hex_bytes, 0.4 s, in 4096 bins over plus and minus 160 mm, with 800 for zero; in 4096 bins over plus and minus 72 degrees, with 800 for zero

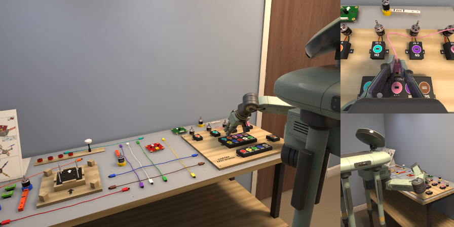R 295 494 1160, -23 79 57, 92 0 38, 13. Base. Camera 539, -1 31 95, 100 5 0

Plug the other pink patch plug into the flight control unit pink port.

7FE8037387FD75C806EA0800800800
